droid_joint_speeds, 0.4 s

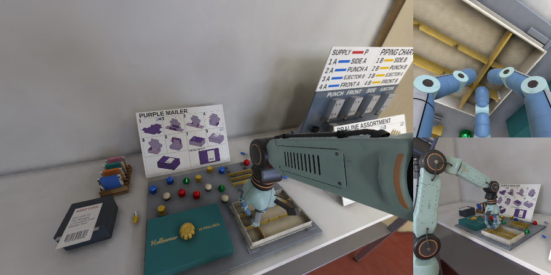R joints -10 -5 113 -3 59 -96, 369 60 907, 0 0 -100, -29 96 0, 16, tips 0 -17 146, 14 8 146, -14 8 146. Torso joints 96. Base. Camera 88 210 1367, 86 0 -51, 0 -100 0

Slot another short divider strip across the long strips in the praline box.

[0.00, -0.02, -0.04, 0.00, 0.06, 0.00, 0.88, 0.000, 0.000, 0.000, 0.000, 0.000, 0.000, 0.000, 0.000, 0.000, 0.000, 0.000, 0.000, 0.000]
